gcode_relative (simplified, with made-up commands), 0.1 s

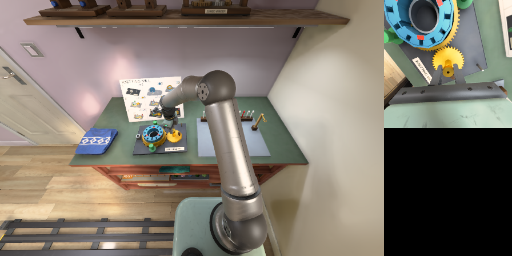R 527 278 86, 0 1 -100, 96 -26 0, 26. Base. Head 0 50. Camera 9 150 724, 64 0 -77, 0 -100 0

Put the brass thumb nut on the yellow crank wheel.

G91 G1 X1.2 Y-0.2 Z0.0 A-0.3 B0.0 C-11.7 S23.1
